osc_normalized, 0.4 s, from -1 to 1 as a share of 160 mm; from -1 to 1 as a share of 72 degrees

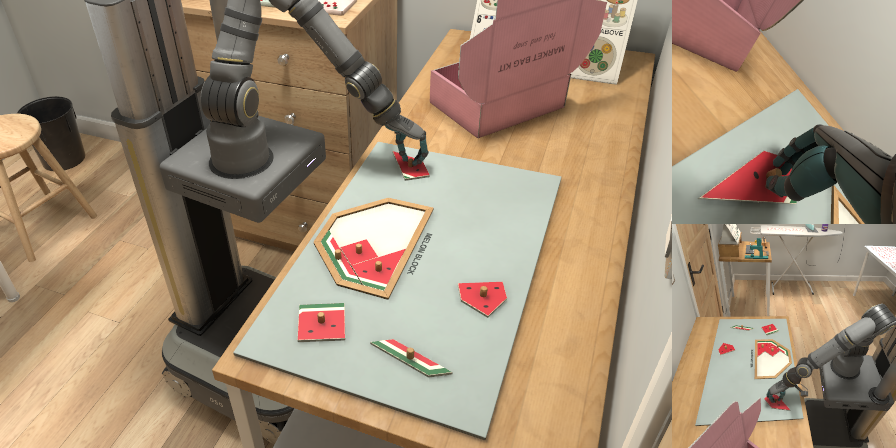R 399 196 36, 0 0 -100, 98 18 0, 12, tips 13 27 105, 18 52 106, 4 51 106. Base. Camera 916 -922 884, -42 64 -65, 86 51 -5

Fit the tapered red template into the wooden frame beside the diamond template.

[0.002, 0.001, -0.014, 0.006, -0.002, 0.000, 1.00, 0.001, 0.008, -0.004, 0.000, -0.037, 0.001, -0.003, -0.016, -0.007, 0.000, 0.000, 0.000]
